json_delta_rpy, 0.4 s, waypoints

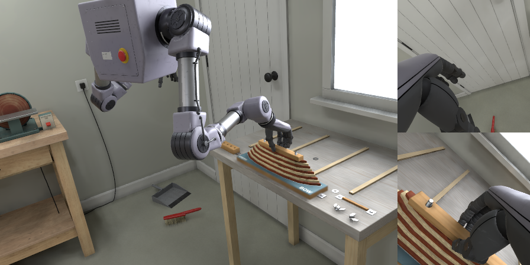R 332 -329 106, 2 -1 -100, 98 -21 2, 18, tips 15 29 124, 22 63 125, 5 62 125, -12 60 122, -30 58 109. L 460 354 294, 1 0 -100, -100 1 -1, 96, tips 15 12 123, 26 -105 124, 5 -106 125, -16 -106 122, -39 -100 104. Base. Camera -726 -909 661, 68 63 -36, 64 -76 -13

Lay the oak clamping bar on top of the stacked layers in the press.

{"right": {"position": {"x": -0.4, "y": -0.1, "z": -0.9}, "rotation": {"roll": -0.1, "pitch": 0.0, "yaw": 0.0}, "grip": 0.22, "thumb": {"thumb_x": 0.1, "thumb_y": -2.0, "thumb_z": -0.7}, "index": {"index_x": 0.1, "index_y": 2.0, "index_z": 0.1}, "middle": {"middle_x": 0.0, "middle_y": 1.0, "middle_z": -0.1}, "ring": {"ring_x": -0.1, "ring_y": 2.2, "ring_z": 0.3}, "little": {"little_x": 0.0, "little_y": 2.0, "little_z": 0.0}}, "left": {"position": {"x": 0.0, "y": 0.0, "z": -0.2}, "thumb": {"thumb_x": 0.0, "thumb_y": -0.2, "thumb_z": 0.1}, "little": {"little_x": -0.4, "little_y": 0.1, "little_z": 0.0}}}
